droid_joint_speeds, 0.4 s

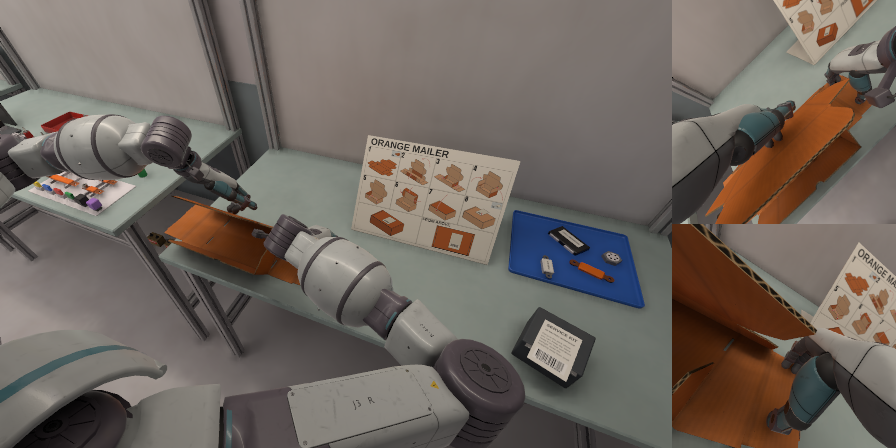R joints 88 53 -77 124 32 -83 80, 656 -165 23, 0 0 -100, 99 -15 0, 78, tips 21 9 153, 30 107 154, 6 108 154. L joints 108 46 -77 123 70 -91 61, 597 87 166, -31 9 -95, -92 23 33, 0, tips 83 -118 98, 33 -101 129, 7 -105 137. Torso joints 410. Base. Camera 133 -469 772, 65 29 -71, 38 -92 -3

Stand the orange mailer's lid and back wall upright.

[0.00, 0.00, 0.00, 0.00, 0.00, 0.00, 0.00, 0.23, 0.000, -0.003, 0.000, 0.000, 0.000, 0.000, 0.000, 0.003, 0.000, -0.30, -0.01, -0.13, -0.21, -0.51, 0.43, -0.21, 1.00, 0.000, 0.000, 0.000, 0.000, 0.000, 0.000, 0.000, 0.000, 0.000, 0.001, 0.000, 0.000, 0.000]
